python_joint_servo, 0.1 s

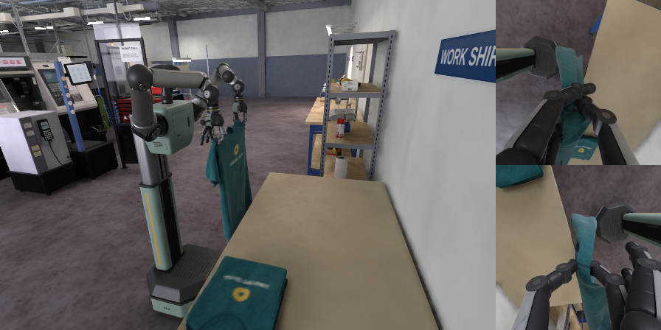R joints 151 36 -120 121 -75 42 -2, 429 -185 462, 4 -1 -100, -98 17 -4, 0, tips 0 -8 143, 23 78 145, 0 5 144, -23 78 145. L joints 150 37 -119 121 -76 42 -3, 427 188 460, 3 1 -100, 98 18 3, 0, tips 0 -9 139, 23 15 139, 0 -19 153, -23 13 140. Torso joints 816. Base. Camera 950 -1316 822, -29 89 -36, 95 30 -3
right.servo_j([2.628, 0.634, -2.095, 2.104, -1.304, 0.741, -0.044])
right.gripper.move(0.000)
right.move_thumb(0.000, -0.008, 0.143)
right.move_index(0.023, 0.078, 0.145)
right.move_middle(0.000, 0.005, 0.144)
right.move_ring(-0.023, 0.078, 0.145)
left.servo_j([2.612, 0.648, -2.081, 2.108, -1.324, 0.734, -0.049])
left.gripper.move(0.000)
left.move_thumb(0.000, -0.009, 0.139)
left.move_index(0.023, 0.015, 0.139)
left.move_middle(0.000, -0.019, 0.153)
left.move_ring(-0.023, 0.013, 0.140)
torso.move(0.816)
base.move(0.000, 0.000, 0.000)

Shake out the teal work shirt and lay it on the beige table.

right.servo_j([2.640, 0.630, -2.097, 2.095, -1.310, 0.756, -0.053])
right.move_thumb(0.000, 0.017, 0.127)
right.move_middle(0.000, -0.032, 0.116)
right.move_ring(-0.023, 0.077, 0.146)
left.servo_j([2.623, 0.644, -2.080, 2.100, -1.330, 0.747, -0.056])
left.move_thumb(0.000, -0.025, 0.127)
left.move_index(0.023, 0.015, 0.138)
left.move_middle(0.000, 0.018, 0.136)
left.move_ring(-0.023, 0.014, 0.138)
torso.move(0.790)
